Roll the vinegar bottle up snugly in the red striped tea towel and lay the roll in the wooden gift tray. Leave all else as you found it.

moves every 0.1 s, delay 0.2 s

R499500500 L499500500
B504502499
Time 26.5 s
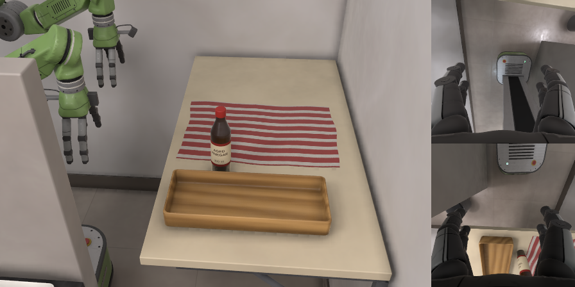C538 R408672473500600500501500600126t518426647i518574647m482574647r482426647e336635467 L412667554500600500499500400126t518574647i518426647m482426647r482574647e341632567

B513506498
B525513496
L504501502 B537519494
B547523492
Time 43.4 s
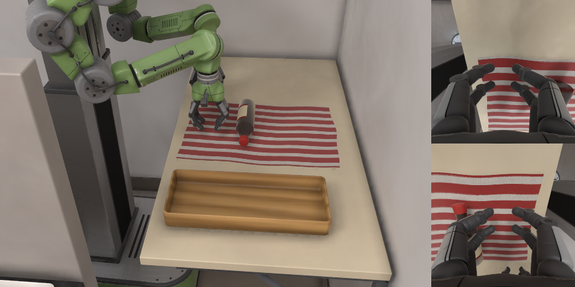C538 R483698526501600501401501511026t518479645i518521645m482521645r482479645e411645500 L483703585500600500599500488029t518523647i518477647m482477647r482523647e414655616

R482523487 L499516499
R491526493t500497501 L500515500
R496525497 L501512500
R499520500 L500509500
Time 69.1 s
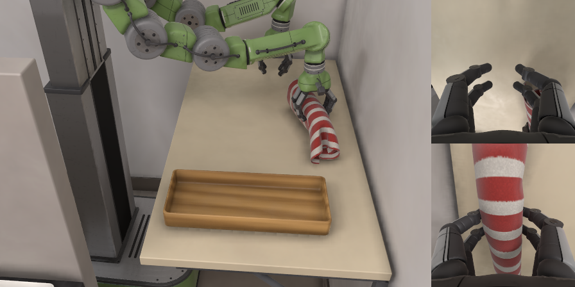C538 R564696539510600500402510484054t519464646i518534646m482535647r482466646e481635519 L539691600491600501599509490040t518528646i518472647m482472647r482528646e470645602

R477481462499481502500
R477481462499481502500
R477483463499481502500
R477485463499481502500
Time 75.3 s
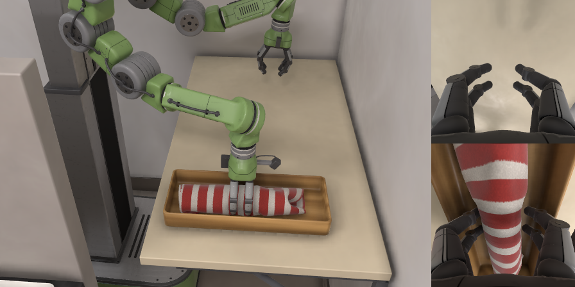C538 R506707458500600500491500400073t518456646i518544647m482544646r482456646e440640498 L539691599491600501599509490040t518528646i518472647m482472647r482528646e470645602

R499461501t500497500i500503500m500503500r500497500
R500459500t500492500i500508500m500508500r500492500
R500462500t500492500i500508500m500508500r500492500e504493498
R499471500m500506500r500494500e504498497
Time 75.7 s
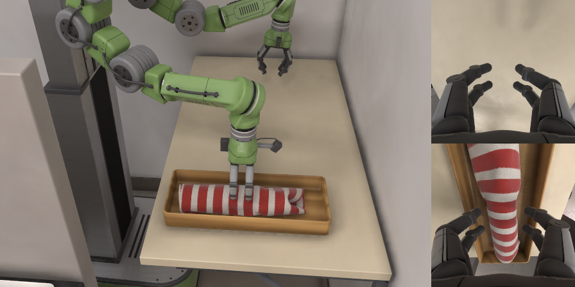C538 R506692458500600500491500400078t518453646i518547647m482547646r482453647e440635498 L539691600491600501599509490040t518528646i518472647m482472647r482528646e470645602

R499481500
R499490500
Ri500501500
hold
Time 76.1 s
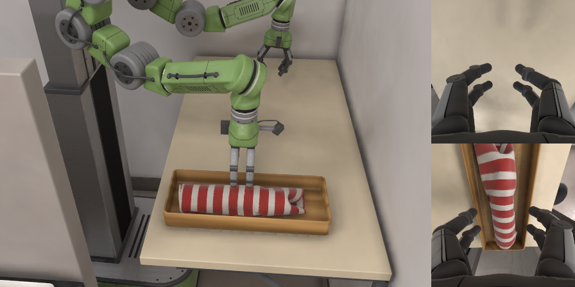C538 R506683458500600500491500400089t518447646i518552647m482552647r482448647e441633498 L539691599491600501599509490040t518528646i518472647m482472647r482528646e470645602

hold
hold
hold
hold
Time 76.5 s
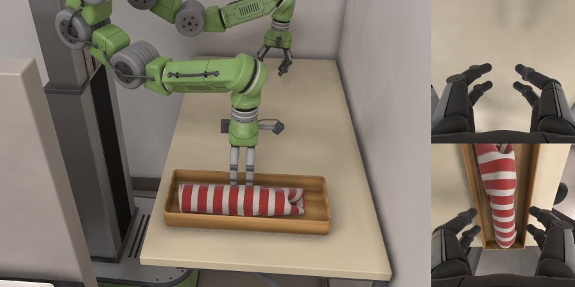C538 R506683458500600500491500400089t518447646i518553647m482552647r482448647e441633498 L539691599491600501599509490040t518528646i518472647m482472647r482528646e470645602

hold
hold
hold
hold
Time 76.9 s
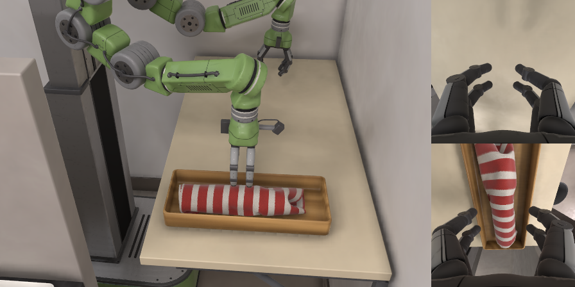C538 R506683458500600500491500400089t518447646i518553647m482552647r482448647e441633498 L539691599491600501599509490040t518528646i518472647m482472647r482528646e470645602

done
